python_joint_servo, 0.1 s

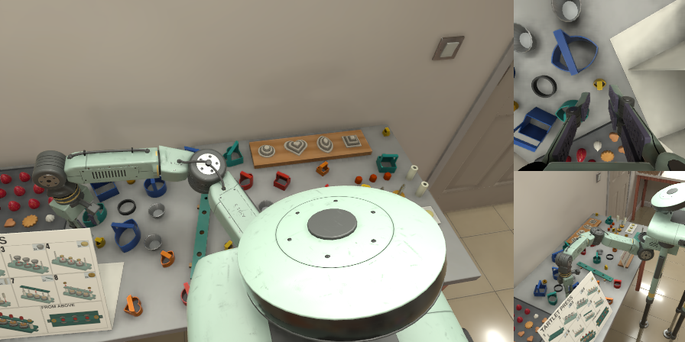R joints -20 108 -86 72 106 -99 37, 547 502 107, 0 -1 -100, -83 55 0, 30. Torso joints 618. Base. Camera -55 132 969, 64 -13 -76, -18 -98 1
arm.servo_j([-0.340, 1.884, -1.509, 1.262, 1.858, -1.727, 0.649])
arm.gripper.move(0.030)
torso.move(0.618)
base.move(0.000, 0.000, 0.000)

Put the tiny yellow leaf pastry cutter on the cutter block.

arm.servo_j([-0.319, 1.849, -1.541, 1.317, 1.836, -1.668, 0.626])
torso.move(0.619)
